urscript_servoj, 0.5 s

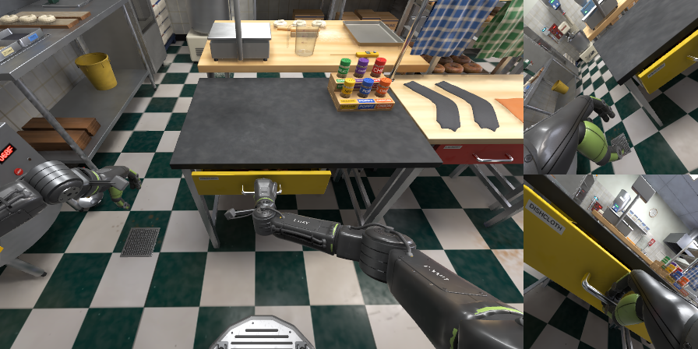R joints 43 8 -85 66 -24 -59 97, 576 5 734, 45 -1 -89, 89 0 45, 0, tips 17 42 123, 24 49 124, 6 45 121, -10 43 56, -22 42 51. L joints 24 74 -37 111 48 -53 40, 462 377 885, 1 0 -100, -100 0 -1, 51, tips 15 -14 124, 23 -80 125, 6 -80 125, -10 -40 66, -22 -39 60. Torso joints 445. Base. Head 0 50. Camera 100 3 1410, 64 0 -77, 0 -100 0
servoj([0.7533, 0.1450, -1.4835, 1.1516, -0.4105, -1.0236, 1.6966]) # right
rq_move(255) # right
set_thumb([0.017, 0.042, 0.123]) # right
set_index([0.024, 0.049, 0.124]) # right
set_middle([0.006, 0.045, 0.121]) # right
set_ring([-0.010, 0.043, 0.056]) # right
set_little([-0.022, 0.042, 0.051]) # right
servoj([0.4121, 1.2870, -0.6481, 1.9433, 0.8413, -0.9285, 0.6911]) # left
rq_move(119) # left
set_thumb([0.015, -0.014, 0.124]) # left
set_index([0.023, -0.080, 0.125]) # left
set_middle([0.006, -0.080, 0.125]) # left
set_ring([-0.010, -0.040, 0.066]) # left
set_little([-0.022, -0.039, 0.060]) # left
set_torso([0.445])
set_base([0.000, 0.000, 0.0000])
set_head([-0.0003, 0.8711])

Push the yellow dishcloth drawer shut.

servoj([0.7795, 0.1306, -1.4637, 1.0977, -0.3930, -0.9833, 1.6826]) # right
set_thumb([0.020, 0.076, 0.104]) # right
set_index([0.019, 0.035, 0.117]) # right
set_middle([0.004, 0.037, 0.115]) # right
set_little([-0.021, 0.041, 0.051]) # right
servoj([0.4117, 1.2871, -0.6481, 1.9443, 0.8401, -0.9285, 0.6925]) # left
set_thumb([0.015, -0.013, 0.124]) # left
set_index([0.023, -0.079, 0.125]) # left
set_middle([0.006, -0.080, 0.126]) # left
set_ring([-0.010, -0.040, 0.065]) # left
set_little([-0.021, -0.039, 0.059]) # left
set_base([0.000, 0.000, -0.0001])
